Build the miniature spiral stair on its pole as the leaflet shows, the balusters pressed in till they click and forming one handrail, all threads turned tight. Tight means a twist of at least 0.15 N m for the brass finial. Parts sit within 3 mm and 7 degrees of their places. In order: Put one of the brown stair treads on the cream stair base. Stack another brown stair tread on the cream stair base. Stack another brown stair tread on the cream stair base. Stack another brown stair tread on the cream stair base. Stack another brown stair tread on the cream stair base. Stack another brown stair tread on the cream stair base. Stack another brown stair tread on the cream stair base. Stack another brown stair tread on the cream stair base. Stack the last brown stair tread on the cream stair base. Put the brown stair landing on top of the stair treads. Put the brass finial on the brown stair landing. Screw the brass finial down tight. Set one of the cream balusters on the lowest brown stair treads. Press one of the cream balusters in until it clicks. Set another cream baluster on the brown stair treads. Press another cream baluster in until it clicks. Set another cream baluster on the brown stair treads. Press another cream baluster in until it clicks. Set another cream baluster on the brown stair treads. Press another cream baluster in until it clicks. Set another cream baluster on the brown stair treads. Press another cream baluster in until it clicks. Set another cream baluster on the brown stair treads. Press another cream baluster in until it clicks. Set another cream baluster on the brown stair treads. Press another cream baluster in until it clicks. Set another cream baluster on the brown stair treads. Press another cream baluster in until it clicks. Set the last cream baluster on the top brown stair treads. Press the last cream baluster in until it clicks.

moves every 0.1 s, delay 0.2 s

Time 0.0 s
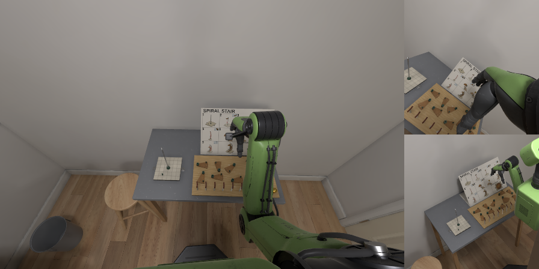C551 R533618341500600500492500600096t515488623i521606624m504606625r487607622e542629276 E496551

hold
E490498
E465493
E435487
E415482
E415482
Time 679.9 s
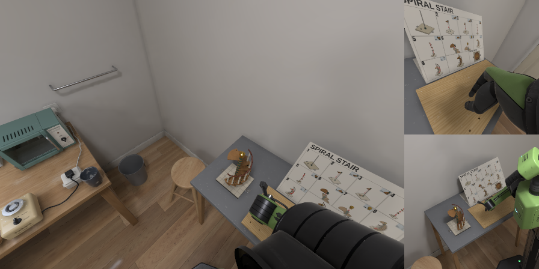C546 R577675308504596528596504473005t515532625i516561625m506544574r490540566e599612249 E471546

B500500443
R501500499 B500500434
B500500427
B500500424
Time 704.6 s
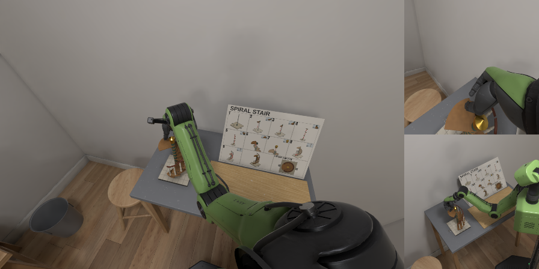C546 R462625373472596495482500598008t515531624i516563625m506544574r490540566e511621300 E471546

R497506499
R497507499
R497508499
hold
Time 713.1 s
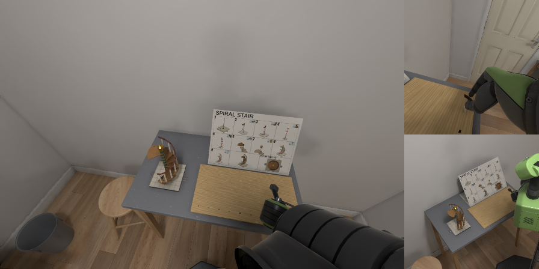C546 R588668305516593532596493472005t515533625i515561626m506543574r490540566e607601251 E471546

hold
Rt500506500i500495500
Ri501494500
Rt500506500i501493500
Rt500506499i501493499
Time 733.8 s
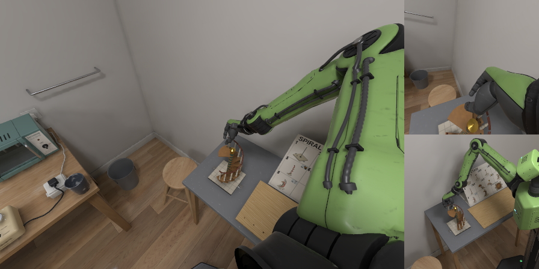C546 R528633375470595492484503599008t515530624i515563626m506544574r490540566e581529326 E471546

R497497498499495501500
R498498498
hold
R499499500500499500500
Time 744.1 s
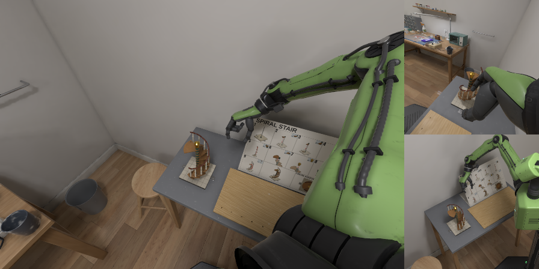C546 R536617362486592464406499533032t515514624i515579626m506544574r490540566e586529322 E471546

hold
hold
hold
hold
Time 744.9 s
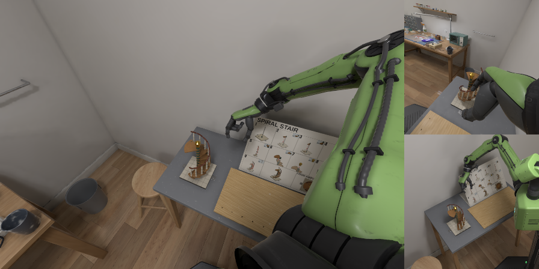C546 R536617362486592463406499533032t515514624i515579626m506544574r490540566e586528322 E471546

hold
hold
hold
hold
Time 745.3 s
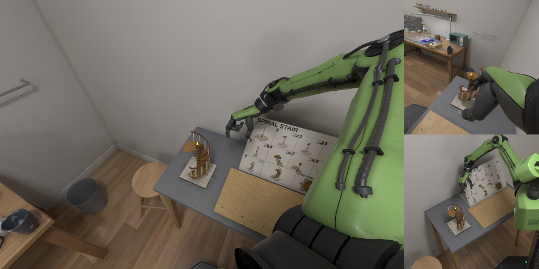C546 R536617362486592463406499533032t515514624i515579626m506544574r490540566e586528322 E471546

done
